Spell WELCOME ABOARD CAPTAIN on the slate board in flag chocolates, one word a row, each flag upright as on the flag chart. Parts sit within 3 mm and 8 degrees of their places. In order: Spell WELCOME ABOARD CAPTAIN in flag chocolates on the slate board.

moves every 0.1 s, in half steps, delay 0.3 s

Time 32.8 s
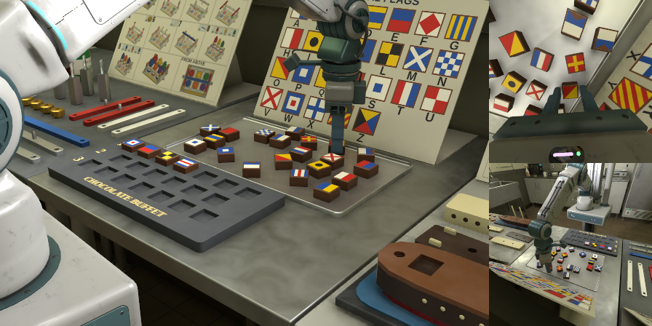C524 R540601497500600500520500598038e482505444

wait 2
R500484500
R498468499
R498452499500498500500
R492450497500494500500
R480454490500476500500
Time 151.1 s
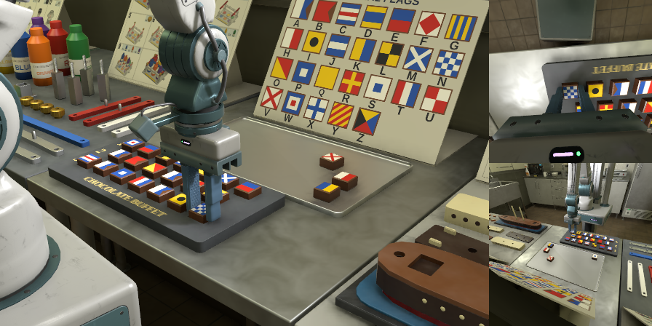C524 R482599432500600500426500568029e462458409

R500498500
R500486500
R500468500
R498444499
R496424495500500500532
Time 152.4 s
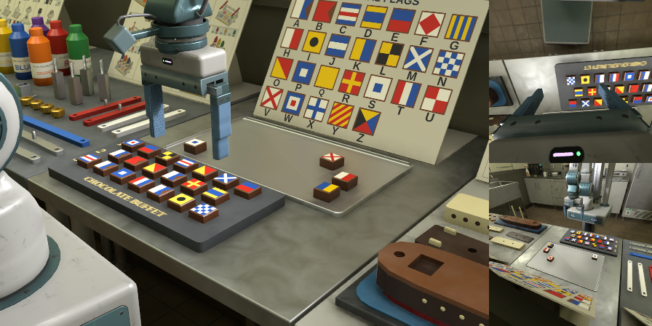C524 R478569428500600500426500568110e439446383

hold
hold
hold
hold
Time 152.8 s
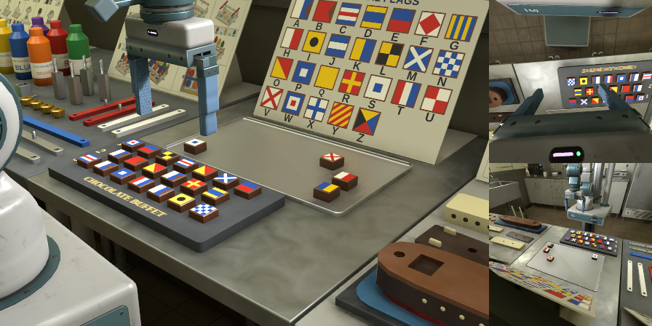C524 R475562425500600500426500568110e432445375

hold
hold
hold
hold
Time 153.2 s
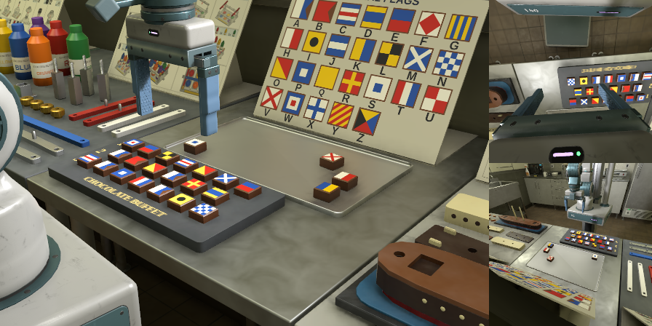C524 R475562425500600499426500568110e432445376

hold
hold
hold
hold
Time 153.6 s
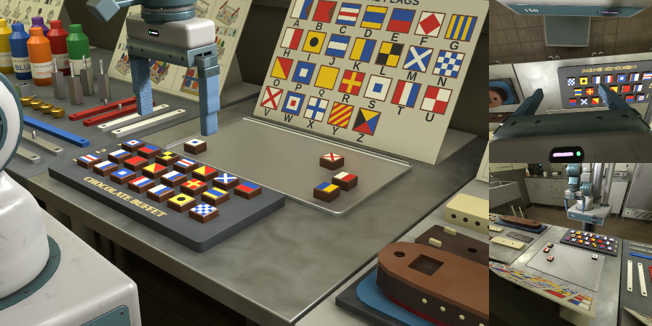C524 R475562425500600499426500568110e432445376

done
